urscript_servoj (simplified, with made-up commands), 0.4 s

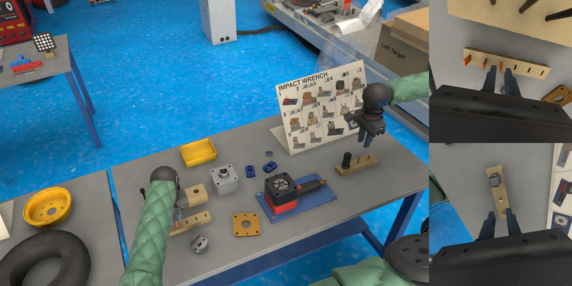R joints 78 60 -85 132 -98 90 -7, 564 -230 134, 0 0 -100, 98 -19 0, 24. L joints 65 70 -74 104 80 -84 22, 717 503 59, 0 0 -100, -19 -98 0, 18. Torso joints 660. Camera 3 675 1035, 66 -33 -67, -52 -85 -9
right: servoj([1.3699, 1.0514, -1.4894, 2.3115, -1.7183, 1.5670, -0.1226])
right: rq_move(200)
left: servoj([1.1369, 1.2247, -1.2951, 1.8097, 1.3886, -1.4687, 0.3852])
left: rq_move(212)
set_torso([0.660])

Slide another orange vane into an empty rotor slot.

left: servoj([1.1416, 1.2275, -1.2904, 1.8141, 1.3936, -1.4773, 0.3858])
left: rq_move(254)
